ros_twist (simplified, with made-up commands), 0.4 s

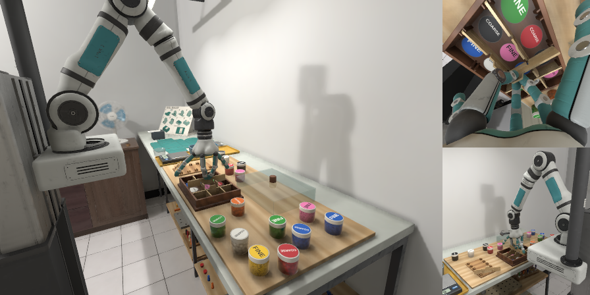R 456 -12 943, -6 -9 -99, -5 -99 9, 1, tips 0 -6 145, 111 -36 130, 6 8 148, -5 8 147, -112 -36 129. Base. Camera 138 -745 1264, 45 85 -25, 88 -48 -4

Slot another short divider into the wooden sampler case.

twist: {linear: {x: -0.001, y: 0.001, z: -0.025}, angular: {x: 0.00, y: -0.03, z: 0.02}}
gripper: {position: 0.013}
thumb: {thumb_x: 0.000, thumb_y: 0.000, thumb_z: 0.000}
index: {index_x: 0.000, index_y: 0.000, index_z: 0.000}
middle: {middle_x: 0.000, middle_y: 0.000, middle_z: 0.000}
ring: {ring_x: 0.000, ring_y: 0.000, ring_z: 0.000}
little: {little_x: 0.000, little_y: 0.000, little_z: 0.000}
cmd_vel: {linear: {x: 0.000, y: 0.000}, angular: {z: 0.000}}
